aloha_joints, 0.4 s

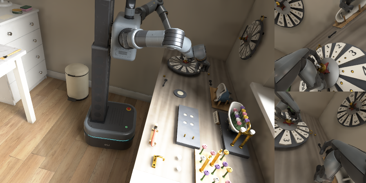R joints 106 67 -113 116 71 -31 50, 594 -83 878, 1 0 -100, 82 57 0, 21, tips 17 20 108, 26 72 109, 6 44 75, -13 40 67. L joints 95 81 -116 127 42 -42 83, 556 186 824, 0 0 -100, -99 16 0, 19, tips 17 -21 108, 26 -71 109, 6 -43 75, -13 -40 67. Torso joints 530. Base. Camera 117 -1282 1530, 5 80 -60, 99 5 15
[1.664, 1.414, -2.018, 2.225, 0.729, -0.729, 1.447, 0.20, 0.017, -0.021, 0.108, 0.026, -0.071, 0.109, 0.006, -0.043, 0.075, -0.013, -0.040, 0.067, 1.858, 1.163, -1.973, 2.033, 1.242, -0.536, 0.870, 0.22, 0.017, 0.020, 0.108, 0.026, 0.072, 0.109, 0.006, 0.044, 0.075, -0.013, 0.040, 0.067, 0.530, 0.000, 0.000, 0.000]

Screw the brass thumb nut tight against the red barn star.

[1.657, 1.165, -1.895, 2.192, 0.953, -1.382, 2.231, 0.21, 0.017, -0.021, 0.108, 0.026, -0.071, 0.109, 0.006, -0.044, 0.074, -0.013, -0.040, 0.066, 1.857, 1.162, -1.974, 2.033, 1.241, -0.536, 0.871, 0.22, 0.017, 0.020, 0.108, 0.026, 0.071, 0.109, 0.006, 0.044, 0.075, -0.013, 0.040, 0.066, 0.530, 0.000, 0.000, 0.000]
